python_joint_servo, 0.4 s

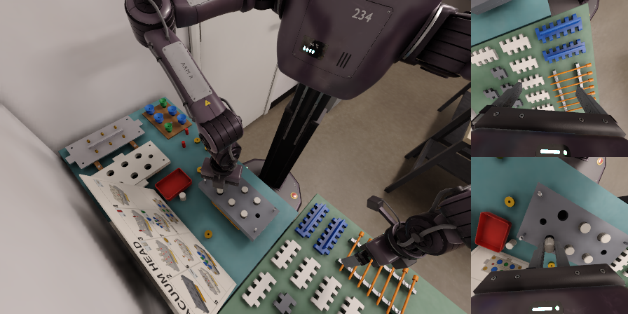R joints 83 28 -109 98 -68 -10 140, 428 -95 113, 0 -1 -100, -34 94 0, 20. L joints 110 68 -130 114 -67 -2 -172, 401 330 182, 0 0 -100, -82 57 0, 110. Torso joints 865. Base. Camera 690 57 740, -51 -23 -83, -53 84 9
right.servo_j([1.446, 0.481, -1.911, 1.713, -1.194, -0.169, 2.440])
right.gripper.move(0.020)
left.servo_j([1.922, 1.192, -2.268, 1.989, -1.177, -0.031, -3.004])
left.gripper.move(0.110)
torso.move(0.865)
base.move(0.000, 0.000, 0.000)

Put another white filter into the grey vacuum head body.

right.servo_j([1.441, 0.481, -1.913, 1.710, -1.188, -0.175, 2.437])
right.gripper.move(0.000)
left.servo_j([1.921, 1.192, -2.268, 1.988, -1.177, -0.031, -3.005])
